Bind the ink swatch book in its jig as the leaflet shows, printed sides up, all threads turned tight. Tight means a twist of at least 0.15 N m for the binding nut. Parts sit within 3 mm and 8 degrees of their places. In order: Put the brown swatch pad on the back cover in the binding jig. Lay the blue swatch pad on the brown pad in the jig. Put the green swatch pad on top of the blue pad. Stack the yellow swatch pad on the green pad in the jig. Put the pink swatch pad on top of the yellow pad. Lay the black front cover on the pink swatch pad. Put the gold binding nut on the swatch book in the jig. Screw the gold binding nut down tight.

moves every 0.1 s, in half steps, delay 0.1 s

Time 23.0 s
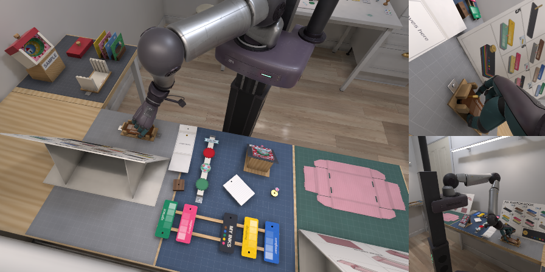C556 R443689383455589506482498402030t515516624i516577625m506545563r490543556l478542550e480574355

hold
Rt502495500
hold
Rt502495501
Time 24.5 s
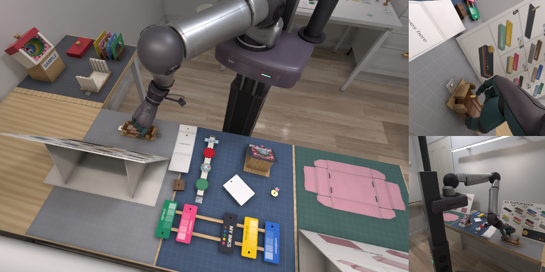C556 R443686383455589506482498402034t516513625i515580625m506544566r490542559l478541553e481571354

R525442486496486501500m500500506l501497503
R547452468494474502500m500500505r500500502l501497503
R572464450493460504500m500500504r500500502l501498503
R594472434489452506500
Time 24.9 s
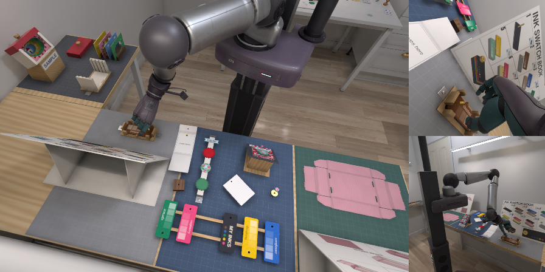C556 R449677378453588499494495400034t515513624i515581625m506543573r490542561l479538556e484565351

R608476423487448506500r500500502l500500502
R612480418487448504500e553506456
R614484415488448502500r500500502
R615486413490448501500l500501501
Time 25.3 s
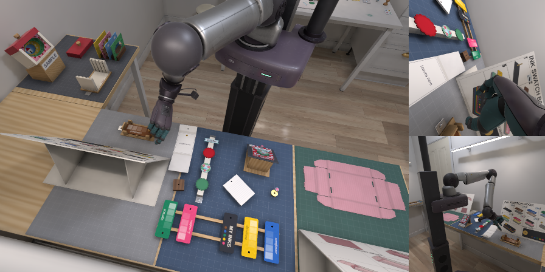C556 R467674364454586479523489403034t515513624i515581625m506543574r490542564l479538558e493566344

R614488411494448500500
R614490409496448499500r500499501l500501501
R612494410500448500500
R612496410500446500500e604480456
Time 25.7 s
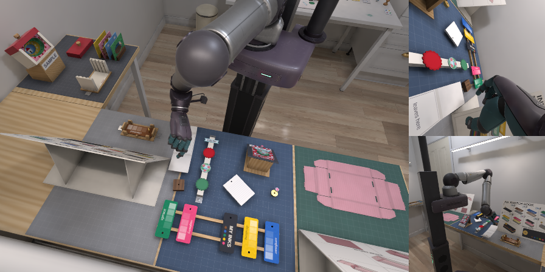C556 R486672348462586465550487415034t515513624i515581625m506543574r490541565l479539559e506563336

R611498408500446500500r500499501
R611498408498448501500
R613500407498448501500
R613502407499450503500
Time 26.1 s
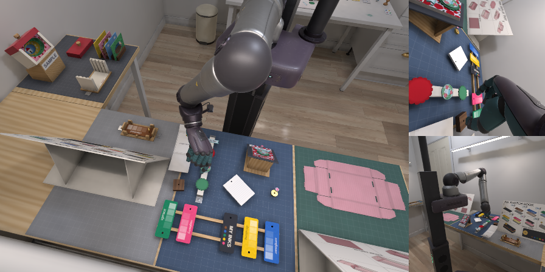C556 R502672334472585456571487431034t515513624i515581625m506543574r490540566l479539559e519560331

R612502405497452503500e605478487
R612504405497454503500
R614504404495456504500
R616504404495458504500
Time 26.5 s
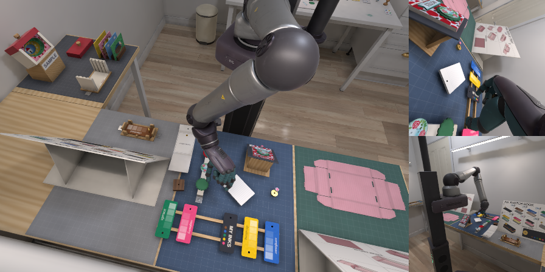C556 R521673318484584449587488453034t515513624i515581625m506543574r490540566l479539559e536555329

R618506403495460504500
R619506405497464503500e582490505
R619508405501470504500e585490509
R617508406506478506500
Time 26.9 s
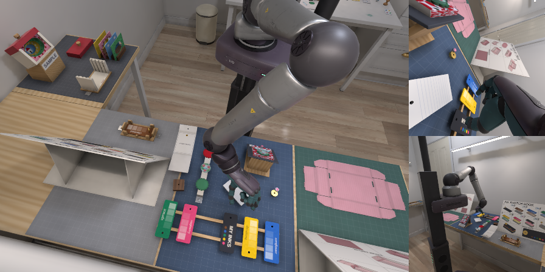C556 R544674299495583445596490476034t515513624i515581625m506543574r490540566l479539559e554552329

R612512411509486508500
R603514421509494510500
R579518439509500508500
R554518459506502506500
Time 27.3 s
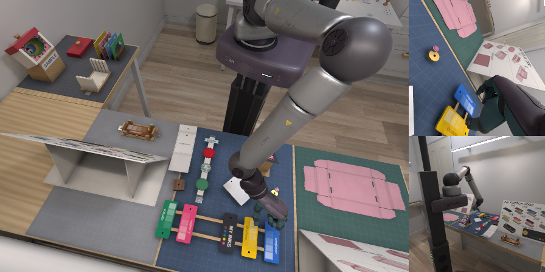C556 R559677287495586449598495481034t515513624i515581625m506543574r490540566l479539559e563551331

R529514478
hold
hold
hold
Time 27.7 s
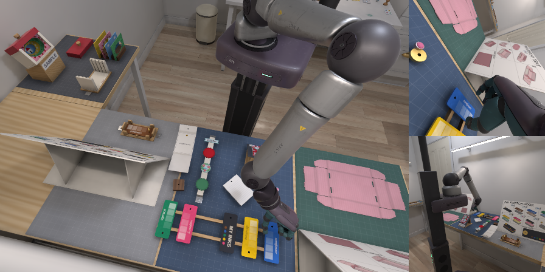C556 R564679282492587451598497480034t515513624i515581625m506543574r490540566l479539559e567553332

hold
hold
hold
R497498505
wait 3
R498508501
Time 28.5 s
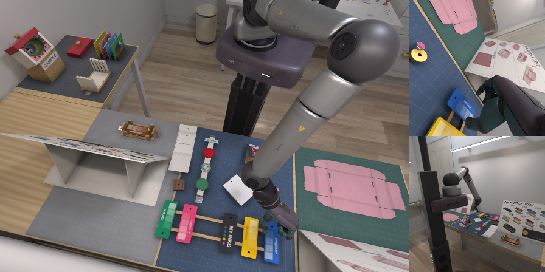C556 R564679283492587451598497480034t515513624i515581625m506543574r490540566l479539559e567553332

R496520499500498500500
R496532499
R496538499
R498538501500498500500
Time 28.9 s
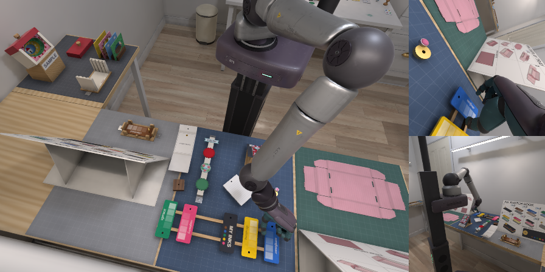C556 R564684282493587451598497481034t515513624i515581625m506543574r490540566l479539559e566557331

R499536503e500538494
R501526502e505532496
R501518502
hold
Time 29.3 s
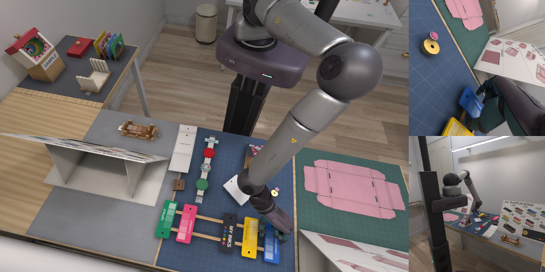C556 R564688282493587451598498482034t515513624i515581625m506543574r490540566l479539559e566561330

R499504503
hold
Rt500505500i500495500
hold
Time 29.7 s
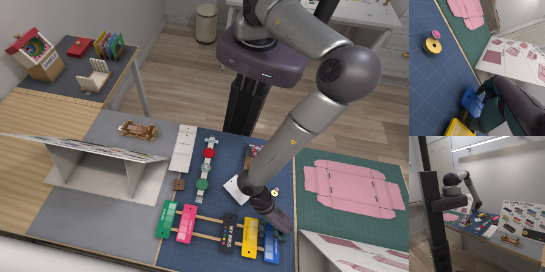C556 R564690282493587451598498482033t515513625i515580625m506543574r490540566l479539559e567563330

Ri500495500
Rt500504500i500495500
Rt500504500
hold
Rt501508499i501493499m500500497r500500498l500500498
Rt501509498i501491498r500500497l501500497
Rt501511498i501489498m500500497
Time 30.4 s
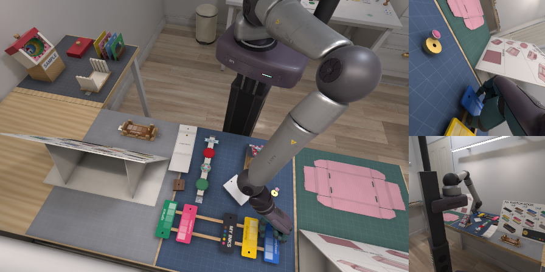C556 R564690282493587451598498482026t515518625i515575626m506543573r490540565l478539558e567563330

Rm500500497r500500497l501501497
Rm500500497r500500497
Rm500500497l500500498
Rm500500497r500500497l500500498
hold
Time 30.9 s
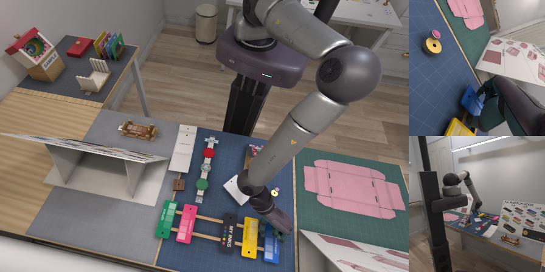C556 R564690282493587451598498482026t515518624i515574625m506544567r491540560l479540554e567563330

Rm500500497r500501497l500501498
R499490503
R499476503m500500497l500501498
R487462513497500499500t500510499m500501498r499501499
R466456530497500497500
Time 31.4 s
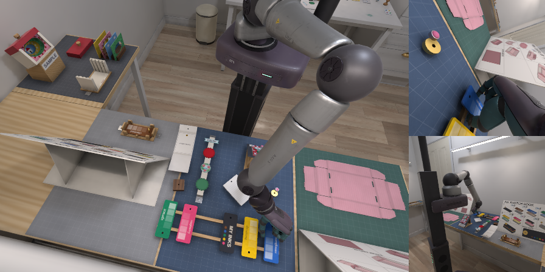C556 R564688282493587451598497481026t515518624i515574625m506544564r491541557l479541552e567560330

R436458554494500496500
R411464575492500496500r500501499l500501499
R396472594492506496500
R389478605497516497500e441496492
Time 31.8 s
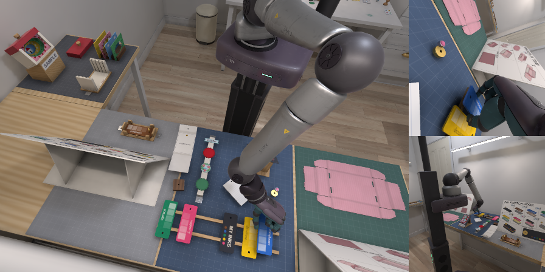C556 R553681291495585448598495482026t515518625i515574625m506544563r490542557l478541551e559556329

R387480612501526496500
R392482616503534495500
R396482620505538496500
R401484622507542496500
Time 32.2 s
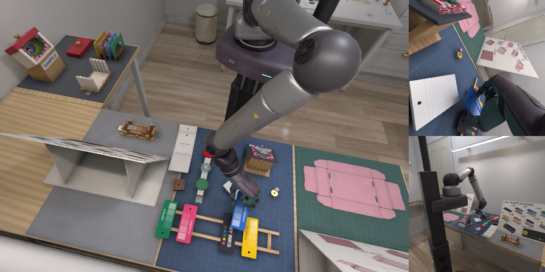C556 R537678306490585448595493470026t515518625i515574625m506544563r490542556l478542550e551556328

R405484623507544496500e420512498
R408484624505548496500e416522502
R408482624503550497500e411524503
R407482622504550499500
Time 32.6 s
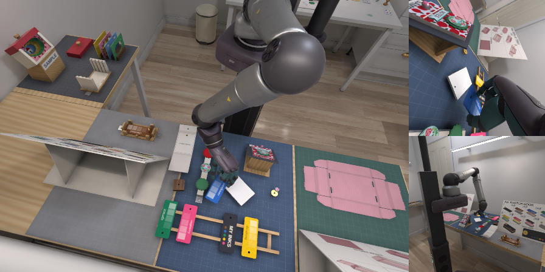C556 R519676329479587456583492444026t515518625i515574625m506544563r490542556l478542550e534559328

R406484620502552499500
R405486617503552501500
R402488613503554503500
R398488608504554505500e400524534
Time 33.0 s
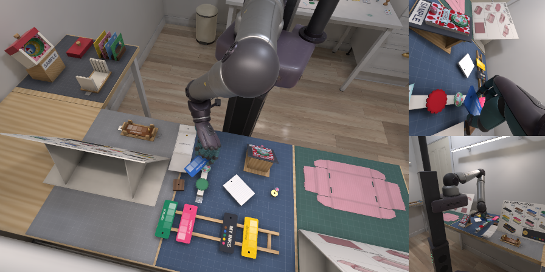C556 R503673348468588465563493423026t515518625i515574625m506544563r490542556l478542550e516563332

R392490602506554504500e406520541
R386494596506556506500e413512543
R378496585506554506500e420502545
R371500577504554507500e425498547
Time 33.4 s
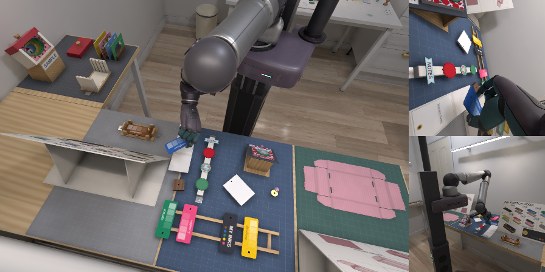C556 R484672365457588480536497407026t515518625i515574625m506544563r490542556l478542550e501566339

R367502570502554508500
R363504563502554508500
R364508554501552508500
R372510545499550509500
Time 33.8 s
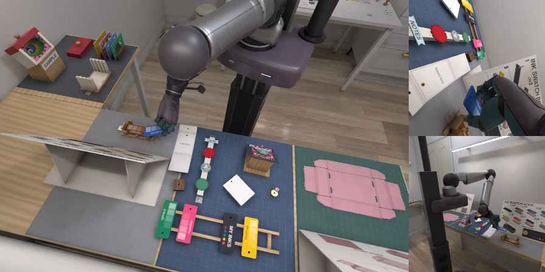C556 R462672377450586496507499400026t515518625i515574625m506544563r490542556l478542550e490564347

R393514534499542509500
R421516523498532507500
R451514511499520504500
hold
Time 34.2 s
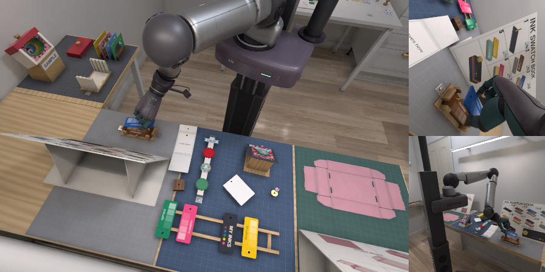C556 R446674382447584506485498401026t515518625i515574625m506544563r490542556l478542550e485564351

hold
hold
hold
hold
hold
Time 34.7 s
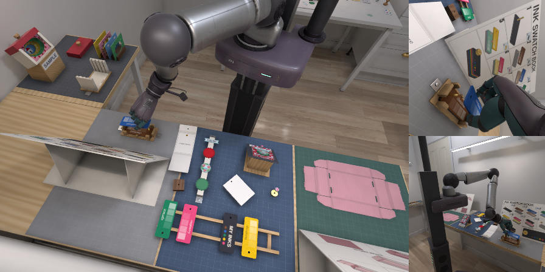C556 R443676383446584508481498402026t515518625i515574625m506544563r490542556l478542550e484564351

R502500499
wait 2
R506510500501498510500
R511522501504498518500
R511528501504498520500
R509524501503500516500
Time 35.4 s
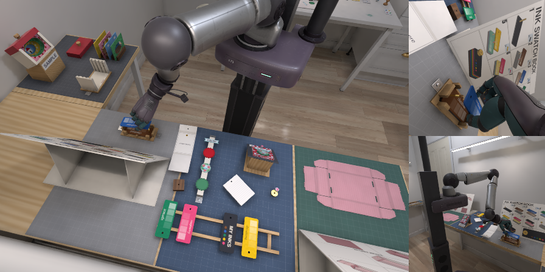C556 R443678383442581509482498402026t515518625i515574625m506544563r490542556l478542550e485569350

R505520503501500510500
R503516503
R503514501
R503510501
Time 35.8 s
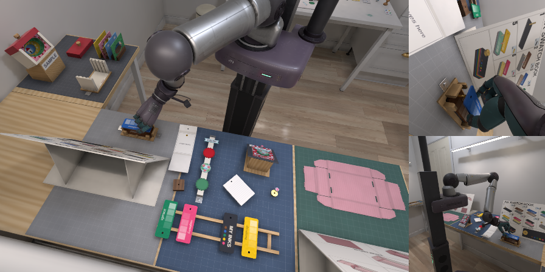C556 R444681383437577510482498402026t515518625i515574625m506544563r490542556l478542550e485573350

R501510502
R501508502
hold
hold
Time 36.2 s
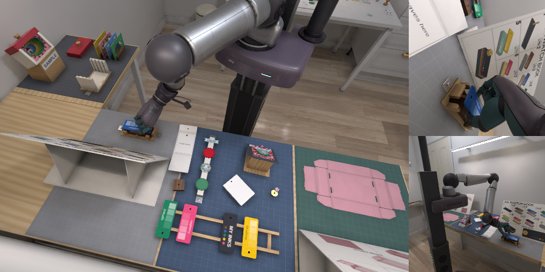C556 R444683383437577510482498402026t515518625i515574625m506544563r490542556l478542550e485574350

hold
R501502502
R501508502
R501514502
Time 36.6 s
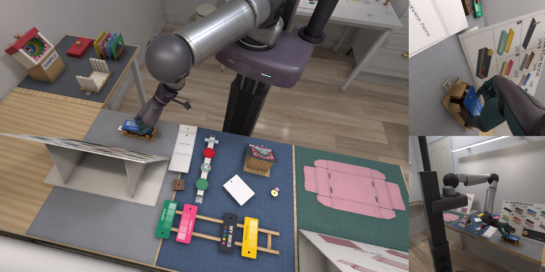C556 R444683383437577510482498402026t515518625i515574625m506544563r490542556l478542550e485575350

R501518502
R501520502
R500520500
R502518499
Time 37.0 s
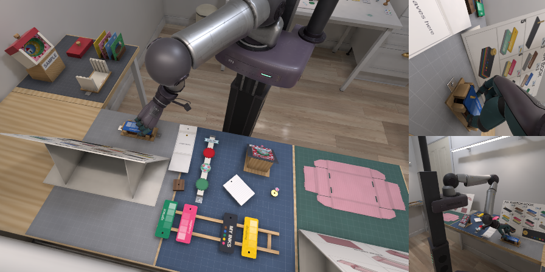C556 R444686383437577510482498402026t515518625i515574625m506544563r490542556l478542550e484578351

R503514501t501508499i501493499r500501500
R503510501t500503500i500498500
Rt500499500i500501500r500499500
Rt500497500i500503500r500499500
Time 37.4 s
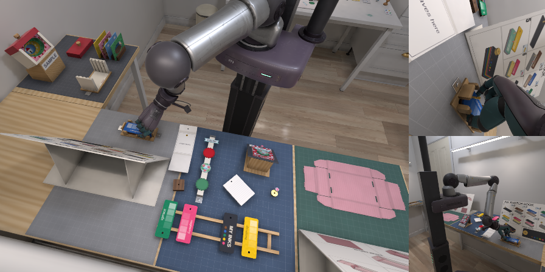C556 R444689383437577510482498402027t515518625i515575625m506544563r490543556l478542550e484579351

Rt500495500i500505500
Rt500495500i500505500m500499505r500499504l501498502
Rt500497500i500503500m500500506l501498505
Rm500500506r500499508
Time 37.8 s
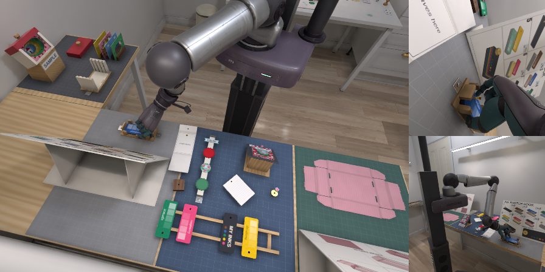C556 R444689383437577510482498402034t515513625i515580625m506544564r490541557l478541551e484579351

Rm500500506l500499506
Rm500499505
Rr500500502l500499504
Rm500500502l500500502
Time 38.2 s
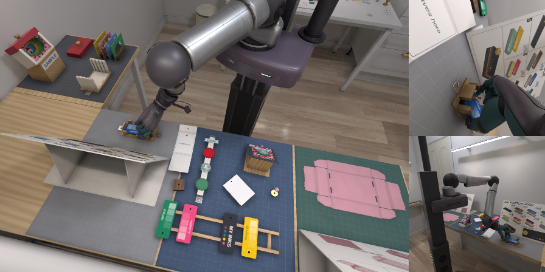C556 R444689383437577510482498402035t515512625i515581625m506543573r490540565l479539558e484579351

Rr500500501
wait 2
R501484502e508496493
R501468502e508482493
R504448499498502501500
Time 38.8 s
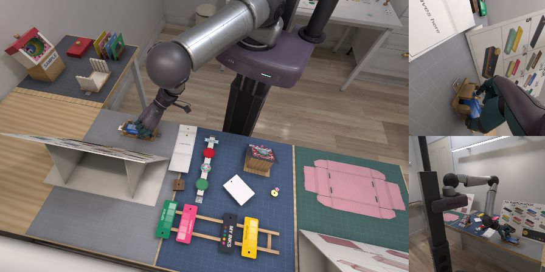C556 R444687383437577509482498402035t515512625i515581625m506544574r490540566l479539560e485578350

R510436493494504500500
R527428472484514497500
R544424452473522494500
R564424431465530488500
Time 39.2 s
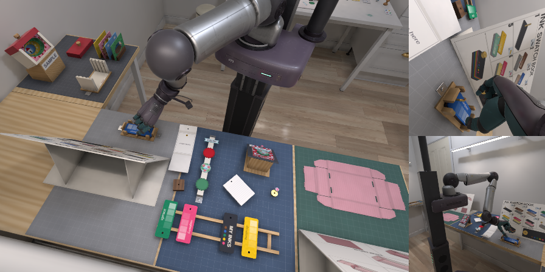C556 R446678380438578508478493403035t515512625i515581625m506543574r490540566l479539560e486571349

R577426419460532486500
R586432414457534484500
R590438412457534482500
R592446414458536480500
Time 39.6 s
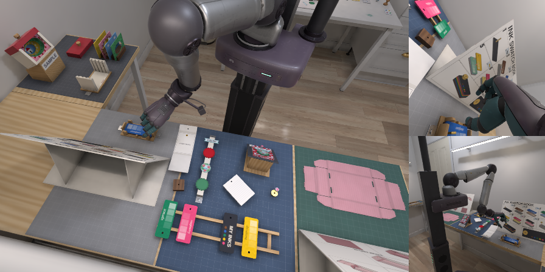C556 R461665365446584500457472414035t515512625i515581625m506544574r490540566l479539560e491552348

R593452418459536477500
R591460418461538477500
R588468419462538474500
R583476419462540472500
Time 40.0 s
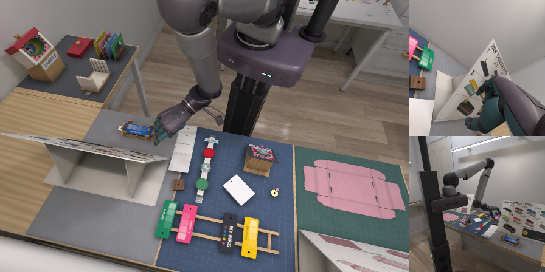C556 R474659352455589491439462431035t515512625i515581625m506544574r490540566l479539560e495543348

R577484414463540470500
R567494409463542470500
R554504401464544467500
R535516392466544467500
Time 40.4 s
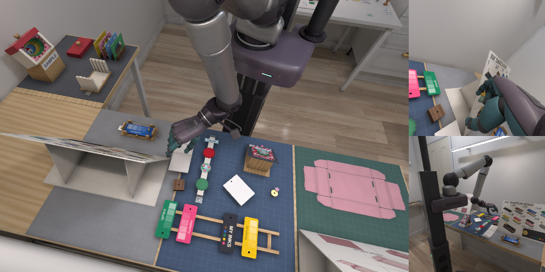C556 R488657335468593480417463460035t515512625i515581625m506544574r490540566l479539560e499537349

R514528386470544466500
R490540384473542467500
R471548383475540468500
R455556386478538469500
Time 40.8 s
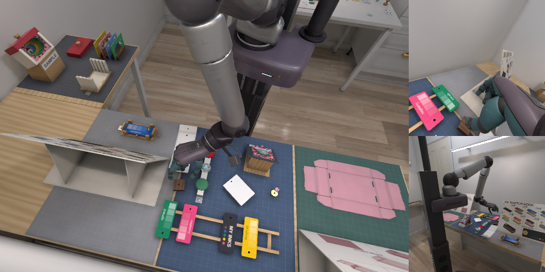C556 R488663315480594471404475487035t515512625i515581625m506544574r490540566l479539560e496541349

R447560393480536471500
R442562403485534473500e465566503
R443560415486532475500
R455552439489528480500
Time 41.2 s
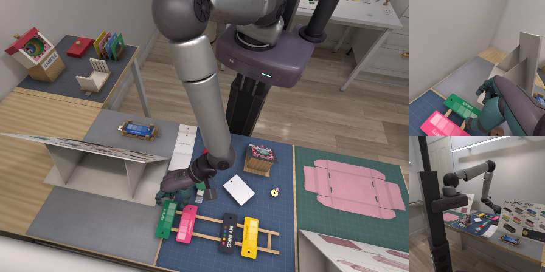C556 R480673298488593465401490509035t515512625i515581625m506544574r490540566l479539560e491551349

R471540461493522485500
R484524482
hold
hold
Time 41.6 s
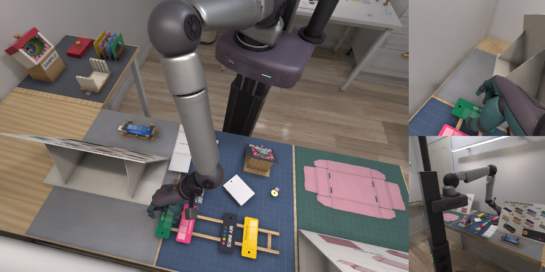C556 R476679293490593464402497518035t515512625i515581625m506544574r490540566l479539560e489557348

R500500500
hold
hold
R501510502
R501524502
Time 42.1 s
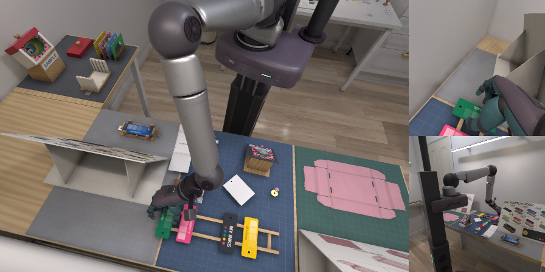C556 R476679292490593464402497518035t515512625i515581625m506544574r490540566l479539560e489557348

R501536502
R501540502498502501500
R501538502
R501536504
